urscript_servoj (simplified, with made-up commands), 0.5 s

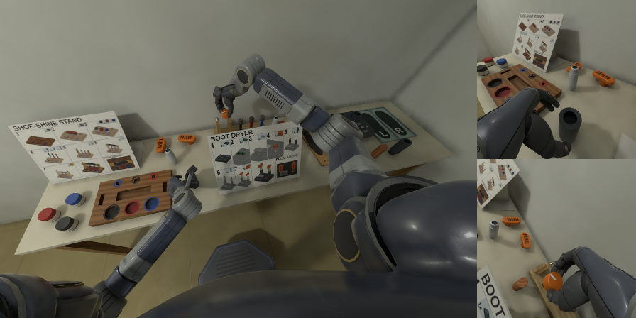R joints 25 73 -65 72 58 -70 10, 634 -85 301, -1 0 -100, 88 48 -1, 27, tips 14 26 124, 23 68 125, 6 68 125, -10 43 56, -22 41 51. L joints 77 21 -123 104 -30 -77 125, 457 133 104, 50 -29 -82, -50 -87 0, 65, tips 15 -7 124, 24 -87 125, 6 -87 125, -10 -40 66, -21 -39 59. Torso joints 634. Base. Camera 103 -16 743, 54 -13 -83, -23 -97 0
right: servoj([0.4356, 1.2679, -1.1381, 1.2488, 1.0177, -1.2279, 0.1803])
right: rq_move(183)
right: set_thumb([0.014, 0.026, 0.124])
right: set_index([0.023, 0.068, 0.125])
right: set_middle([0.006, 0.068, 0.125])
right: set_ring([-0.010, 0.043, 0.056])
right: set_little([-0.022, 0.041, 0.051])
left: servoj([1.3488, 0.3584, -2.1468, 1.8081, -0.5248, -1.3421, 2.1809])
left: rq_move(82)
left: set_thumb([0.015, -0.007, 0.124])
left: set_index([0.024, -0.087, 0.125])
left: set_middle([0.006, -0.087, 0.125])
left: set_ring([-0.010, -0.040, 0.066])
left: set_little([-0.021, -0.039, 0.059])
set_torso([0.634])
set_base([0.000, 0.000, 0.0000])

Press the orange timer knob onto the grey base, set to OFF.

right: servoj([0.4359, 1.2680, -1.1382, 1.2499, 1.0174, -1.2283, 0.1811])
right: rq_move(222)
right: set_thumb([0.019, 0.062, 0.109])
right: set_index([0.022, 0.049, 0.118])
right: set_middle([0.005, 0.049, 0.117])
right: set_ring([-0.011, 0.043, 0.056])
right: set_little([-0.021, 0.041, 0.052])
left: servoj([1.2706, 0.2643, -2.0288, 1.5955, -0.6027, -1.1832, 2.2158])
left: rq_move(91)
left: set_thumb([0.015, -0.009, 0.124])
left: set_index([0.024, -0.085, 0.125])
left: set_middle([0.006, -0.085, 0.125])
left: set_ring([-0.010, -0.040, 0.065])
set_base([0.000, 0.000, -0.0001])
